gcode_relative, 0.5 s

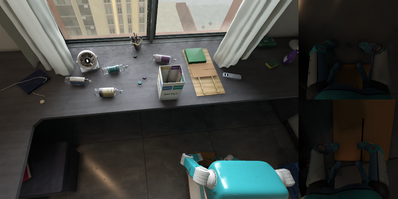R 333 -113 37, 1 30 -95, 67 -71 -22, 60, tips 0 -36 123, 36 0 123, 0 37 123, -36 0 123. L 348 122 13, 0 1 -100, 75 66 1, 70, tips 0 42 123, 42 0 123, 0 -41 123, -41 0 123. Base. Camera 17 676 1930, 50 -3 -87, 0 -100 4

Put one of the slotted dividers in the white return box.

T1 G91 G1 X0.1 Y3.0 Z23.1 A7.3 B-0.3 C-0.4 S44.5
T1 M100 (middle) 0.0 -1.1 -0.4
T2 G91 G1 X0.0 Y0.0 Z0.0 A0.0 B0.0 C0.0 S72.3
